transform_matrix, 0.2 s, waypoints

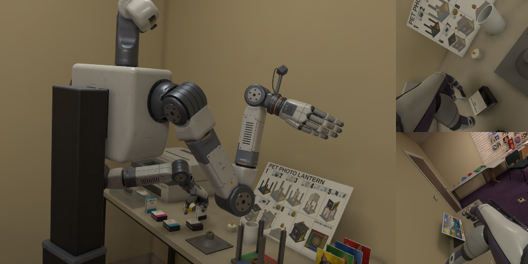R 368 -523 524, 66 -66 -36, -71 -71 0, 96, tips 15 -12 123, 21 106 124, 4 106 125, -13 107 122, -28 104 102. L 470 20 72, 13 30 -94, -92 40 0, 44, tips 15 -6 125, 15 -87 125, 6 -44 74, -10 -40 66, -22 -39 60. Base. Camera -704 -888 632, 78 61 -15, 63 -78 7
right matrix: 0.255 -0.708 0.659 0.368 -0.255 -0.706 -0.660 -0.523 0.933 0.000 -0.361 0.524; gripper: 0.096; thumb: 0.015 -0.012 0.123; index: 0.021 0.106 0.124; middle: 0.004 0.106 0.125; ring: -0.013 0.107 0.122; little: -0.028 0.104 0.102
left matrix: -0.380 -0.916 0.131 0.470 -0.865 0.402 0.300 0.020 -0.327 0.000 -0.945 0.072; gripper: 0.044; thumb: 0.015 -0.006 0.125; index: 0.015 -0.087 0.125; middle: 0.006 -0.044 0.074; ring: -0.010 -0.040 0.066; little: -0.022 -0.039 0.060
base: 0.000 0.000 0.000

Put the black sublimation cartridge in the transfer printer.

right matrix: 0.255 -0.708 0.659 0.368 -0.256 -0.706 -0.660 -0.523 0.933 0.000 -0.361 0.524
left matrix: -0.380 -0.916 0.130 0.470 -0.866 0.402 0.299 0.019 -0.326 0.001 -0.945 0.072; thumb: 0.015 -0.007 0.125; index: 0.015 -0.087 0.126; middle: 0.006 -0.044 0.075; ring: -0.010 -0.040 0.065; little: -0.021 -0.039 0.060
